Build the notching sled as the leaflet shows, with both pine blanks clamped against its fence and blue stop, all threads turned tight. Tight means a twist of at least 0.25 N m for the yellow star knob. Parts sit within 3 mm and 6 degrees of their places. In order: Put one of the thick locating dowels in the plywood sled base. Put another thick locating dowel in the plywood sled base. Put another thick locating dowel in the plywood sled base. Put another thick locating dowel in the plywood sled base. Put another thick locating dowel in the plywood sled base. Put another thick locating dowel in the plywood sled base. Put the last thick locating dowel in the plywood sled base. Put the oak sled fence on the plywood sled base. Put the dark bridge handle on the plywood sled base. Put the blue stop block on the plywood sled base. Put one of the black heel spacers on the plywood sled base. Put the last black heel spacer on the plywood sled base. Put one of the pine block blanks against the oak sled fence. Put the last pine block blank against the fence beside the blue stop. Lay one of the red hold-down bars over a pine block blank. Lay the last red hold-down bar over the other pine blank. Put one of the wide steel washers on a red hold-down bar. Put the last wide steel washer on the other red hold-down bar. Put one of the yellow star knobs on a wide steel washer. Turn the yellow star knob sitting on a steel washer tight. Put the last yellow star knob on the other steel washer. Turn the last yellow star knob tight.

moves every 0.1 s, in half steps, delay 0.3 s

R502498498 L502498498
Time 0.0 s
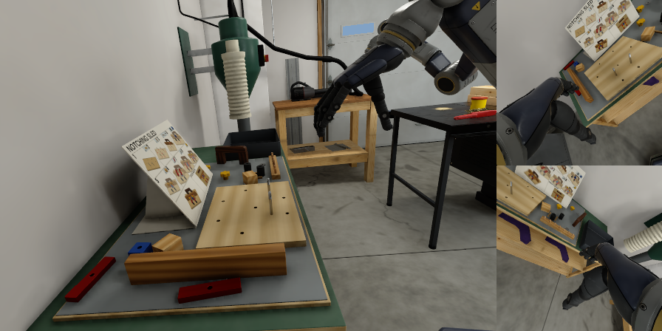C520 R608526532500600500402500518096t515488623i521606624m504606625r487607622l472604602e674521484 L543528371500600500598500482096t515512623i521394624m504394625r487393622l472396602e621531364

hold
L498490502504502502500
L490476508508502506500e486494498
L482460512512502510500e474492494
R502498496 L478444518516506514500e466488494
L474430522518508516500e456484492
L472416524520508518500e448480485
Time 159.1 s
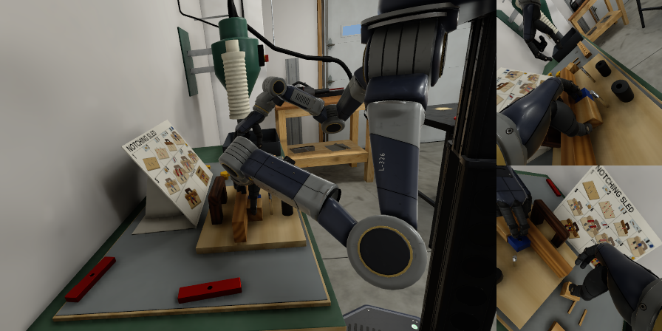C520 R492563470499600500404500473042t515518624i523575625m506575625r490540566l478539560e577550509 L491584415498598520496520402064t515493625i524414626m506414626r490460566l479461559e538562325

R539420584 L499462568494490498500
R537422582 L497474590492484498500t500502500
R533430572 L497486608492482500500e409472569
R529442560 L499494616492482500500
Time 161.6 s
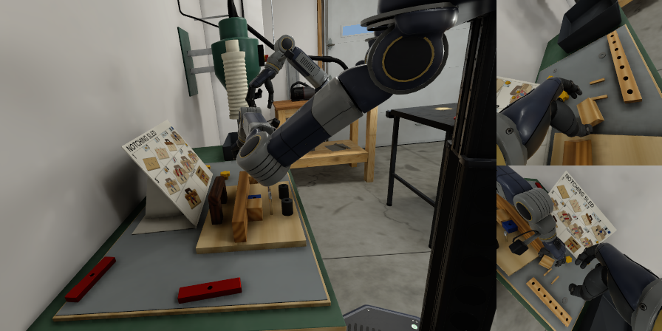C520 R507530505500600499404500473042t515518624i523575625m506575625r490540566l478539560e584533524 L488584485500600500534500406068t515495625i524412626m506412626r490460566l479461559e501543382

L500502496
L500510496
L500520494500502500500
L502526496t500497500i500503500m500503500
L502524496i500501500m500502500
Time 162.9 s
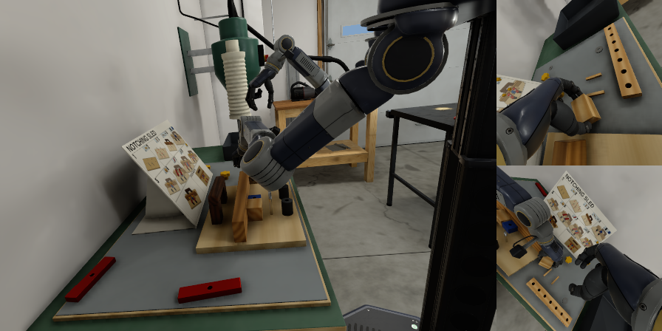C520 R507530505500600499404500473042t515518624i523575625m506575625r490540566l478539560e584533524 L488591484500600500533500406056t515489625i524418626m506419626r490460566l479461559e502546381

Lt500491499i499503499m500505498r500500498l500500499
Lt501484498i499505499m500507498r500500497l501500497
Lt501484498i499506499m500508498
L502490498i500507500m500509499r500500497
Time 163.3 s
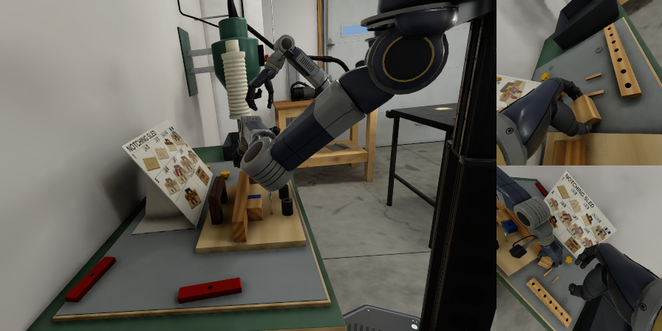C520 R507530505500600499404500473042t515518624i523575625m506575625r490540566l478539560e584533524 L488590484500600500533500406055t515490625i524420626m506421625r490460566l479461559e502546381

L502478498r500500497l500500498
L500456498500504500500i500508499l500500498e484478502
L500434496500506500500r500500497l500500498e478470504
L502414490500510500500i499507499l500499498e476466500
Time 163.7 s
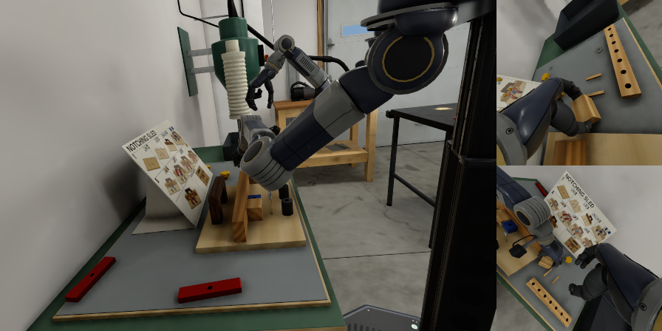C520 R507530505500600499404500473042t515518624i523575625m506575625r490540566l478539560e584533524 L489589484500600500533500406052t515488624i524421625m507421625r490460562l479461556e502546381

L504406480500514500500r500499497l500499498e476464494
L506418456500516500500e478476474
L513440430500516500500t500484498l500499498e484494450
L517466404500516500500r499499499e495514424
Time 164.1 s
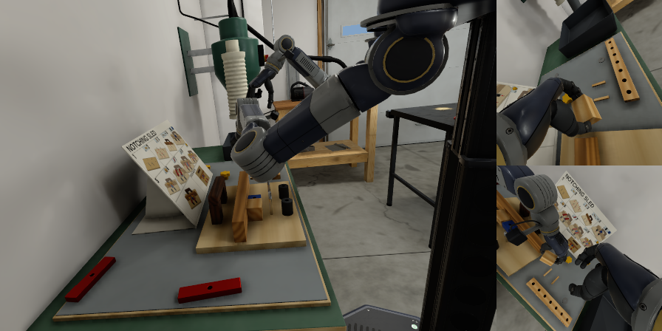C520 R507530505500600499404500473042t515518624i523575625m506575625r490540566l478539560e584533524 L489574483500600500527500404052t515489624i524421625m507422626r490460559l479460554e498540381

L519488386500518500500e509528408
L521508384498518498500e521536404
L519522394498516498500r500499499l500499499e531538410
L515546418498516498500
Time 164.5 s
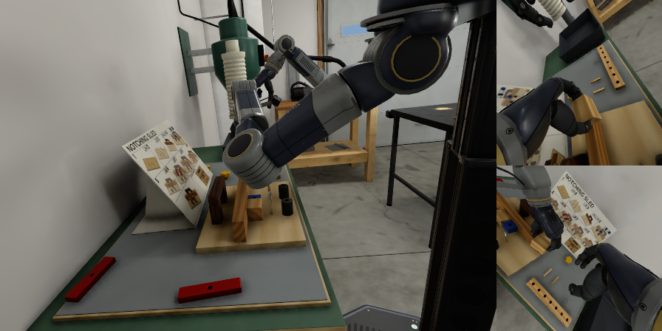C520 R507530505500600499404500473042t515518624i523575625m506575625r490540566l478539560e584533524 L491563466499600501515501401052t515489624i524421625m507422626r490459557l478459551e495539370

L511566446498516498500
L506574472500512500500
L504568490500508500500
L502548498
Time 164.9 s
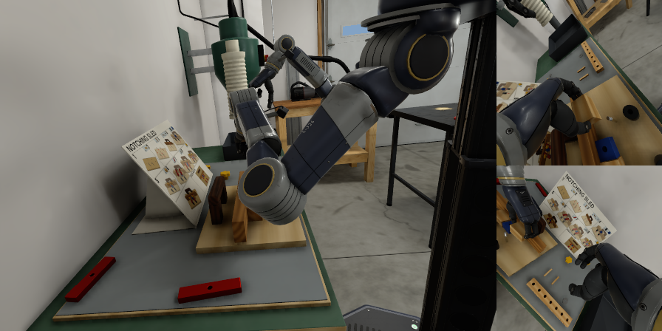C520 R507530504500600499404500473042t515518624i523575625m506575625r490540566l478539560e584533524 L495570446500600500502500400052t515489624i524421625m507422626r490458556l478458551e502547351

L502524498
L502510498
L502502498
hold
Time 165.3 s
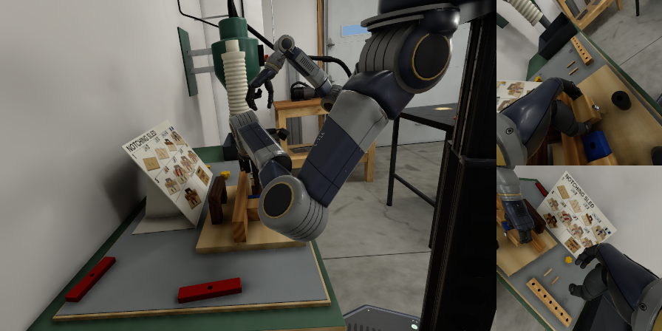C520 R507530504500600499404500473042t515518624i523575625m506575625r490540566l478539560e584533524 L495583444500600500497500400052t515489624i524421625m507422626r490458556l478458551e510554346

hold
hold
hold
L502498500
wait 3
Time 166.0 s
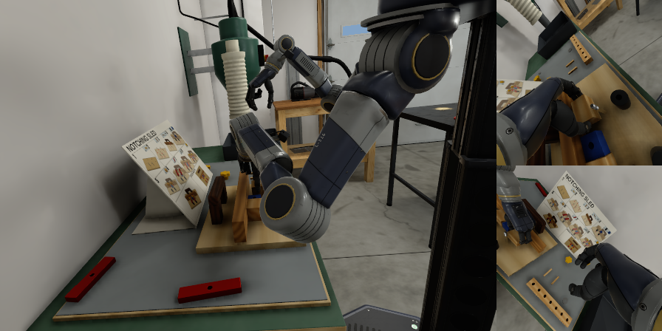C520 R507530504500600499404500473042t515518624i523575625m506575625r490540566l478539560e584533524 L495583444500600500497500400052t515489624i524421625m507422626r490458556l478458551e510555346

Lt501485499m499509498r500499500
hold
hold
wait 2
L500500500
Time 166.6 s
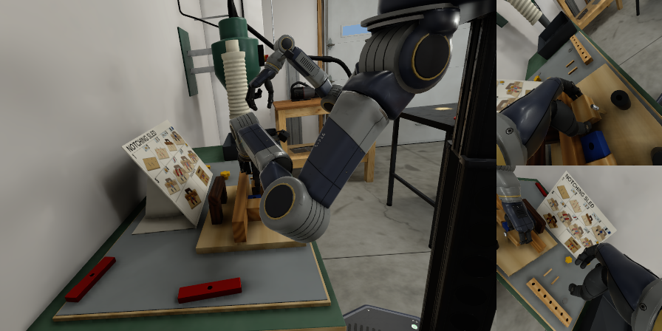C520 R507530504500600499404500473042t515518624i523575625m506575625r490540566l478539560e584533524 L495583444500600500497500400052t515489624i524421625m506422626r490457556l478458551e510555346

L496502500500502502500
L494504500500502504500
L494506502
L494506502500500504500
L492504502e494494500
L496504500502502502500e494494498
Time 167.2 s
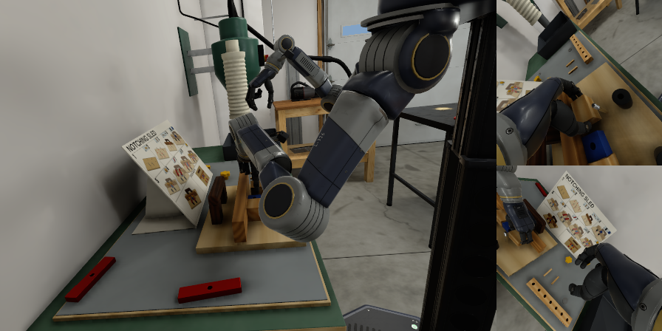C520 R507530504500600499404500473042t515518624i523575625m506575625r490540566l478539560e584533524 L494584444499600500496500400052t515489624i524421625m506422626r490457556l478458551e510555347

L500502500
L502502498
L502500498
hold
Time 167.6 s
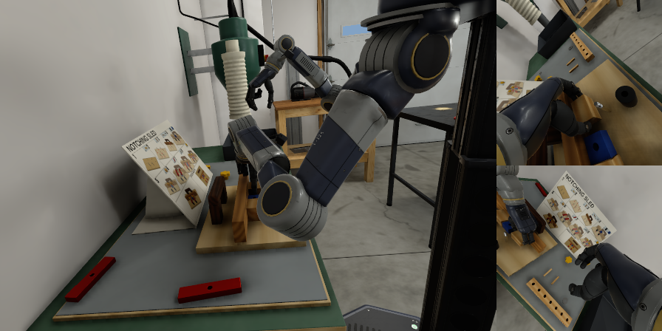C520 R507530504500600499404500473042t515518624i523575625m506575625r490540566l478539560e584533524 L493585445497600500496500400052t515489624i524421625m506422626r490457556l478458551e509554347

hold
Lt500489500i500504500m500506499
Lt500498500i500501500m500501500
Lt500501500i500499500m500499500
Lt500502500i500498500m500498500
Lt500503500i500496500m500496500
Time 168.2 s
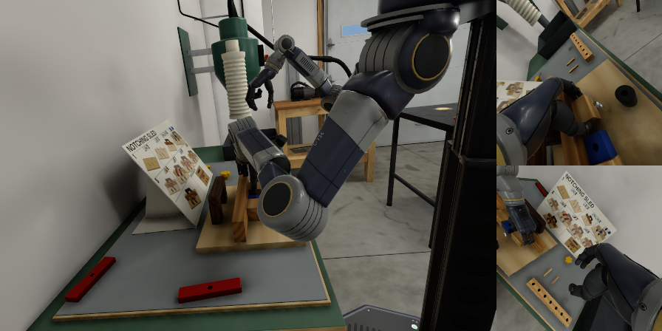C520 R507530504500600499404500473042t515518624i523575625m506575625r490540566l478539560e584533524 L493586445497600501496501400053t515489625i524421625m506422626r490457556l478458551e509554347

Lt500505500i500494500m500493500r500500501l500500501
Lt500503500r500501502l500502504
Lt500500499r500502506l500501503
L502498498498500500500t500498500r500501504l500501504
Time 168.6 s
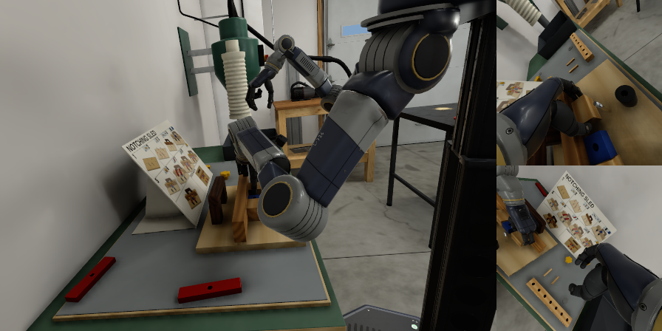C520 R507530504500600499404500473042t515518624i523575625m506575625r490540566l478539560e584533524 L493586445497600501496501400059t515492625i524418625m506418626r490457556l478458551e509554347

L502498500492500500500
L500496500486500502500r500500502l501502504
L500494502480500502500
L502492500476498502500r500500502l501501503
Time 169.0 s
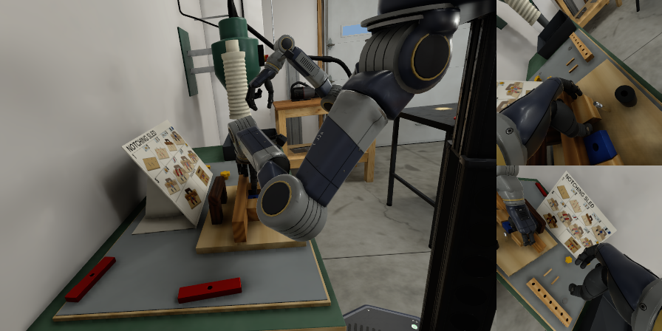C520 R507530504500600499404500473042t515518624i523575625m506575625r490540566l478539560e584533524 L493586445497600499496499400064t515493624i524414625m506413626r490459561l478459555e509554347

L502492494480500502500r500500502
L500496484488500500500r500500502
L500498478494500500500l500500501
L500500474r500501501
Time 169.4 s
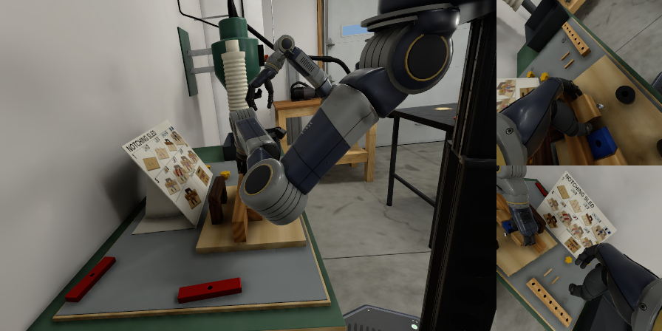C520 R507530504500600499404500473042t515518624i523575625m506575625r490540566l478539560e584533524 L492585445495599483496483401064t515493625i524414625m506413626r490459563l479461558e502549353

L500500478r500501501
L498500482
L500500490
L500498494
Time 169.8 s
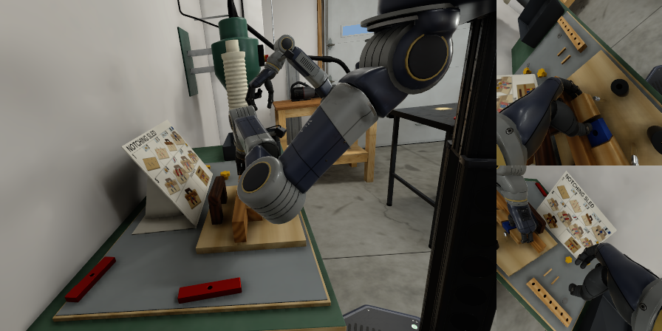C520 R507530504500600499404500473042t515518624i523575625m506575625r490540566l478539560e584533524 L492584440495598479496479402064t515493625i524414625m506413626r490459565l478461560e502547352

hold
hold
Lm500501499
hold
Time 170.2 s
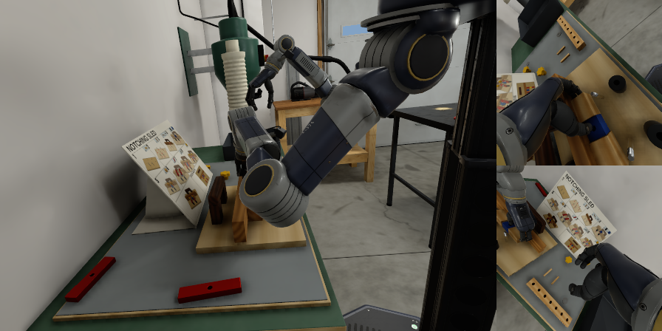C520 R507530504500600499404500473042t515518624i523575625m506575625r490540566l478539560e584533524 L492584439495598479496479402064t515493625i524413625m506413626r490460566l478461560e502548350

Li500501500
L502500498m500501500
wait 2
L502500496i500501500
hold
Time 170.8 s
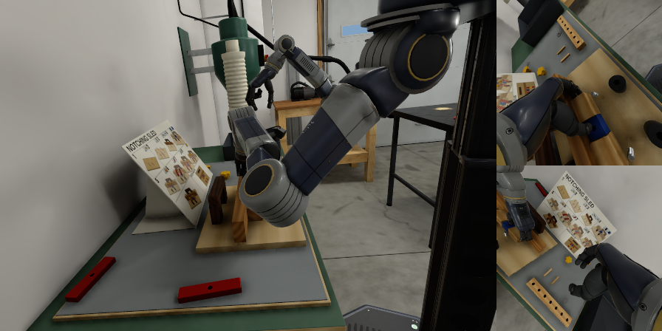C520 R507530504500600499404500473042t515518624i523575625m506575625r490540566l478539560e584533524 L492584439495598479496479402064t515493625i524413625m506413625r490460566l478461560e502548350

hold
L502496498i500502500m500502500
L502488498
L500474498
L500458496502500500500t500497500i500505500m501500500
L496444482502498500500t500489500i500512500m500499500
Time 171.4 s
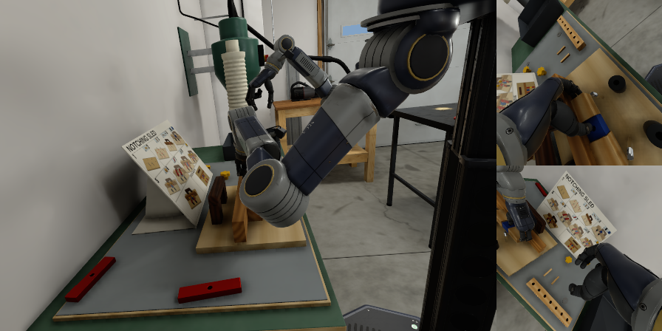C520 R507530504500600499404500473042t515518624i523575625m506575625r490540566l478539560e584533524 L492584438495598479496479402064t515493625i524414625m506414625r490460566l478461560e502548350

L490436464504496500500i500510500m500499500e488476476
L485446438506496498500t500496500i500505500
L477460414506496498500t500497500i500502500
L471478394506496498500t500499500i500502500m500502500
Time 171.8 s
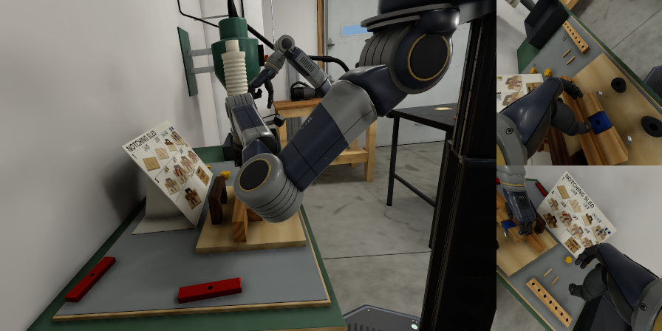C520 R507530504500600499404500473042t515518624i523575625m506575625r490540566l478539560e584533524 L491574436495598481497480402053t515486625i524422625m506414625r490460566l478461560e500545349

L467494382506496498500t500494499i500504500m500504500r500500499l500500498e557514419
L465498378506494498500t500498500i500499500m500507500r500500501l501500500e563512423
L465500378506494498500t500499500i500499500m500501500e565510435
L465500378504496498500t500495499i500502499m500502499r500500499l501500500
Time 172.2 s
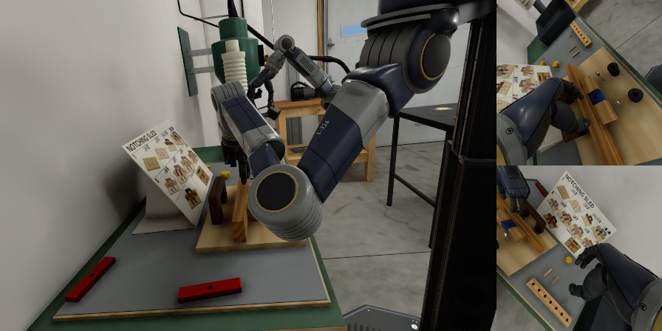C520 R507530504500600499404500473042t515518624i523575625m506575625r490540566l478539560e584533524 L485567416497599486500486401047t515482625i524426625m506415625r490460566l478461560e506545335

L465500378504496498500t500501500i500499500m500503500r499500500l500500501
L465500378506496498500i500499500m500505500
L465502380506496498500m500504501r500500501e540494466
L469516390506494500500t500501500m500501500e534494472
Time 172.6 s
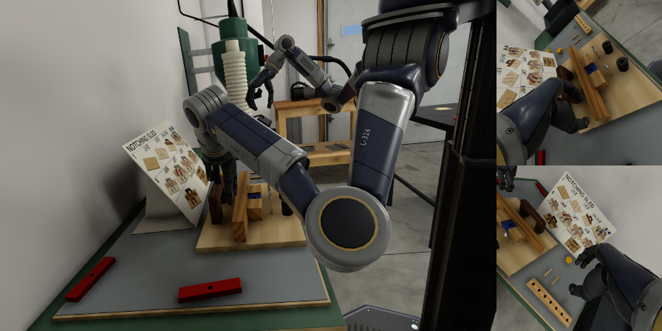C520 R507530504500600499404500473042t515518624i523575625m506575625r490540566l478539560e584533524 L477567389499600490504490401040t515478624i524428625m506419625r490460566l479461559e521548320

L473534404504494500500m500503500e532502482
L481556426504496500500l500500499e528512498
L487576446504496500500e528520508
L492580466504496500500
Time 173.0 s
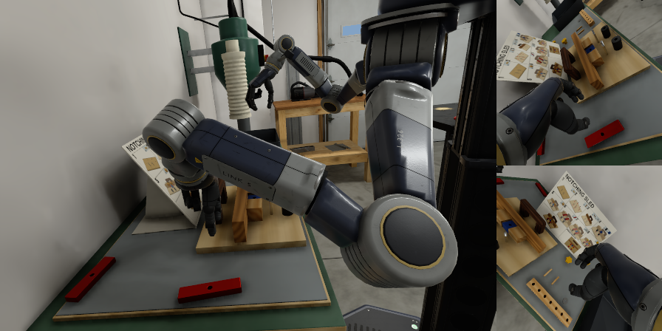C520 R507530504500600499404500473042t515518624i523575625m506575625r490540566l478539560e584533524 L470569363499600496508496400041t515481624i524426625m506423625r490460566l479461560e531548312

L496570482502498500500
L498548492500498500500
L502526496
hold
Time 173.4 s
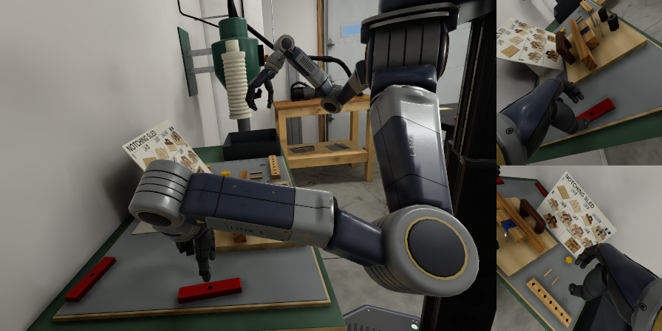C520 R507530504500600499404500473042t515518624i523575625m506575625r490540566l478539560e584533524 L467587352500600500511500401040t515481624i524426625m506426625r490460566l479461559e539554314

L502500500
hold
hold
hold
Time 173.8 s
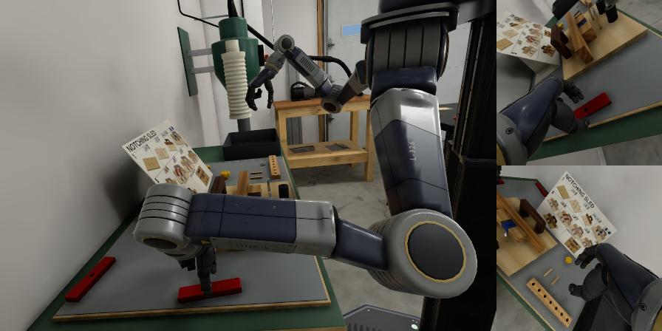C520 R507530504500600499404500473042t515518624i523575625m506575625r490540566l478539560e584533524 L466591352500600500511500401040t515481624i524426625m506426625r490460566l479461559e539555315

L502498502
hold
L502498502
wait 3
L502502500
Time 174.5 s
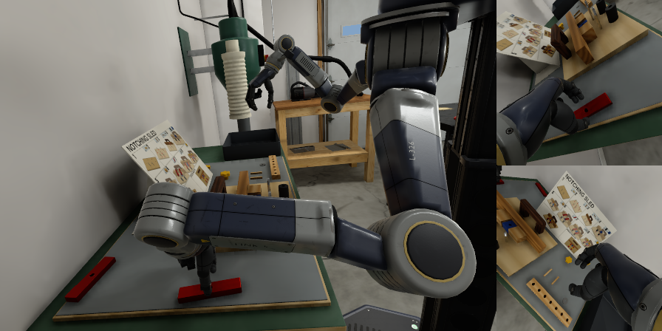C520 R507530504500600499404500473042t515518624i523575625m506575625r490540566l478539560e584533524 L466591352500600500511500401040t515481624i524426625m506426625r490460566l479461559e539555315

L502508500
L500516502502502500500
L500522502t500497500i500503500m500503500
L502520500t500496500i500502500m500502500r500500499
L502514500t500497500i500503500m500503500
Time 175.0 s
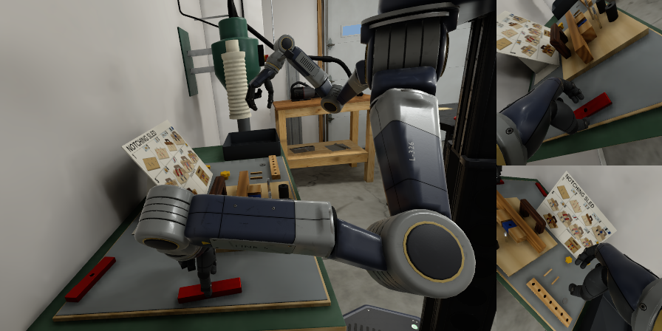C520 R507530504500600499404500473042t515518624i523575625m506575625r490540566l478539560e584533524 L466593352500600500511500401040t515481624i524426625m506426625r490460566l479461559e539555316

Lt500496500i500505500m500505500
Lt500496500
Lt500496500i500505500m500505500
Lt500501500i500505500m500505500
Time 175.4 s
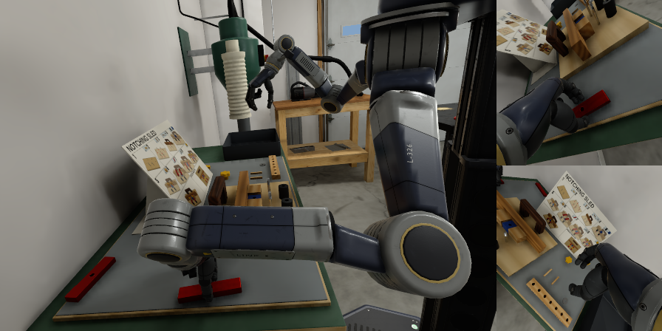C520 R507530504500600499404500473042t515518624i523575625m506575625r490540566l478539560e584533524 L466596353500600501510501401034t515477624i524429625m506428625r490460566l479461559e540556317

Lt500501500i500505500m500505500
L502500498t500497500i500501500m500501500
L502500498t501490498i499501499m500501499r500500499l500500499
Lt501485496i499502498m500502498r500500497l501500497
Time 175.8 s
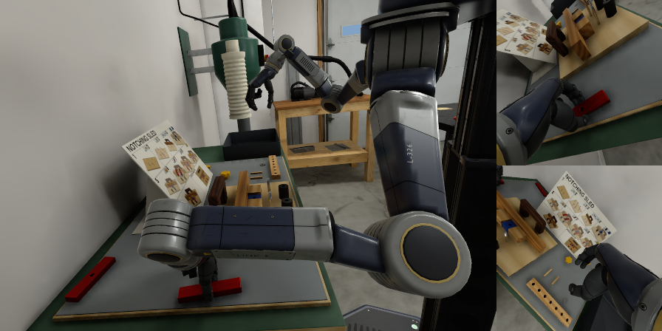C520 R507530504500600499404500473042t515518624i523575625m506575625r490540566l478539560e584533524 L466596353500600501510501401026t515476625i524434626m506434625r490460566l479461559e540556317

Lt501485496i499505498m500504498
L502498500t501487497i499507499m500506498r500500497l501499497
L502492502t501489498r500500497l501499498
L504482502l501499498
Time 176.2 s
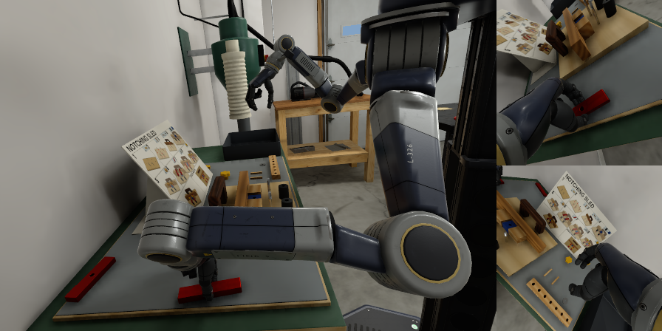C520 R507530504500600499404500473042t515518624i523575625m506575625r490540566l478539560e584533524 L466596352500600501510501401024t515472624i523434625m506434625r490460564l479461557e540556317

L508464508t501488497r500500497l500500498e496490490
L512448518500502502500e496488486
L520428530500504502500r500499497l500500498
L530416542500504500500
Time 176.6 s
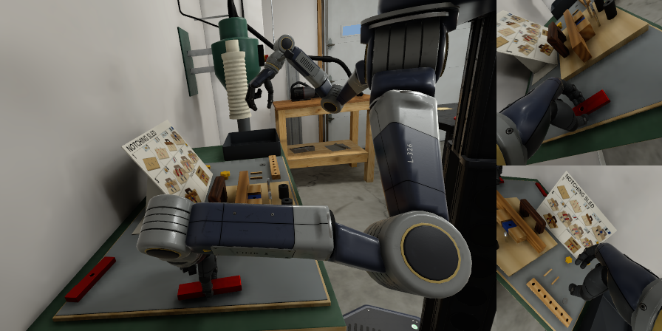C520 R507530504500600499404500473042t515518624i523575625m506575625r490540566l478539560e584533524 L466594353500600501510501401023t515473624i523434626m507434625r490460561l479460554e540556316

L537418556500504498500
L541426566500506500500r499499499l500499499
L547446576500506500500e484496504
L555466587500506498500e484502512
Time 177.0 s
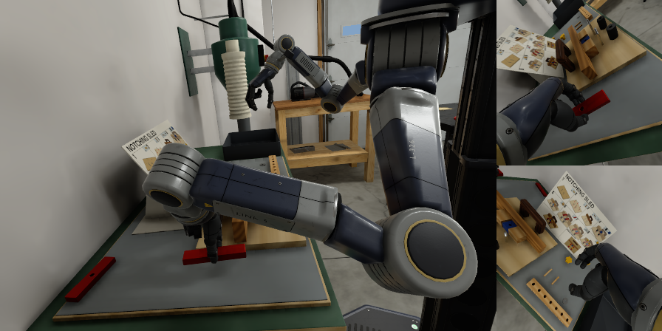C520 R507530504500600499404500473042t515518624i523575625m506575625r490540566l478539560e584533524 L471578361500600500508500400023t515473624i523434626m507434625r490459558l479460552e539554314

L561482595502506500500r500499499l500499499e488512522
L563492601502506500500e486518528
L563496601502506500500e480516532
L563500599500506500500e474514534
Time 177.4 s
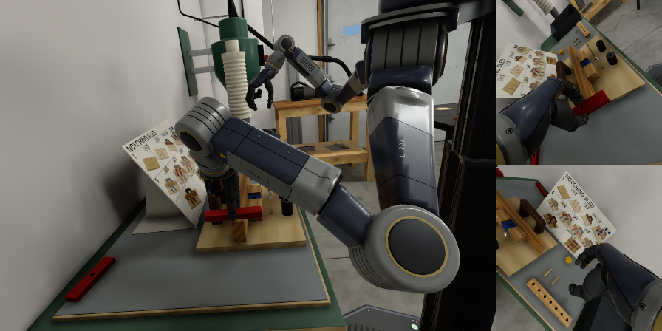C520 R507530504500600499404500473042t515518624i523575625m506575625r490540566l478539560e584533524 L482568379500600500503500400023t515473624i523434626m507434625r490459557l478459552e535553315

L557504593500504500500e472512536
L551506582502504500500e476510536
L541510562502504500500e484510530
L530514542e494510522
